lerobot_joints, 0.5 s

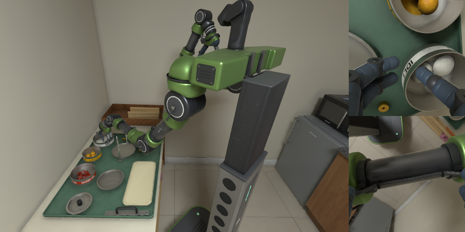R joints -5 80 126 -4 115 2, 276 -197 1513, 0 0 -100, 100 0 0, 126, tips 0 -75 146, 12 74 147, -12 74 147. L joints 3 31 66 -19 -46 -155, 766 294 937, 23 7 -97, 91 35 23, 20, tips 0 20 146, 12 -18 146, -12 -18 147. Torso joints 699. Base. Camera -289 667 1697, 61 -63 -48, -71 -70 3
{"right_j1.pos": -5.2, "right_j2.pos": 79.8, "right_j3.pos": 125.7, "right_j4.pos": -3.6, "right_j5.pos": 114.6, "right_j6.pos": 2.5, "right_grip.pos": 100, "right_thumb_x.pos": 0.0, "right_thumb_y.pos": -74.8, "right_thumb_z.pos": 145.6, "right_index_x.pos": 11.5, "right_index_y.pos": 73.6, "right_index_z.pos": 146.7, "right_middle_x.pos": -11.5, "right_middle_y.pos": 73.6, "right_middle_z.pos": 146.7, "left_j1.pos": 3.4, "left_j2.pos": 30.8, "left_j3.pos": 65.8, "left_j4.pos": -18.9, "left_j5.pos": -45.5, "left_j6.pos": -155.1, "left_grip.pos": 16, "left_thumb_x.pos": 0.0, "left_thumb_y.pos": 19.5, "left_thumb_z.pos": 145.7, "left_index_x.pos": 11.5, "left_index_y.pos": -17.6, "left_index_z.pos": 146.4, "left_middle_x.pos": -11.5, "left_middle_y.pos": -17.9, "left_middle_z.pos": 147.0, "t1.pos": 699.0, "forward.pos": 0.0, "left.pos": 0.0, "turn_left.pos": 0.0}

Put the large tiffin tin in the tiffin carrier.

{"right_j1.pos": -5.2, "right_j2.pos": 79.9, "right_j3.pos": 125.8, "right_j4.pos": -3.7, "right_j5.pos": 114.4, "right_j6.pos": 2.5, "right_grip.pos": 100, "right_thumb_x.pos": 0.0, "right_thumb_y.pos": -74.8, "right_thumb_z.pos": 145.6, "right_index_x.pos": 11.5, "right_index_y.pos": 73.6, "right_index_z.pos": 146.8, "right_middle_x.pos": -11.5, "right_middle_y.pos": 73.6, "right_middle_z.pos": 146.8, "left_j1.pos": -1.7, "left_j2.pos": 36.2, "left_j3.pos": 51.2, "left_j4.pos": -25.3, "left_j5.pos": -33.9, "left_j6.pos": -149.7, "left_grip.pos": 16, "left_thumb_x.pos": 0.0, "left_thumb_y.pos": 19.5, "left_thumb_z.pos": 145.8, "left_index_x.pos": 11.5, "left_index_y.pos": -18.1, "left_index_z.pos": 147.2, "left_middle_x.pos": -11.5, "left_middle_y.pos": -18.1, "left_middle_z.pos": 147.0, "t1.pos": 699.0, "forward.pos": 0.0, "left.pos": 0.0, "turn_left.pos": 0.0}
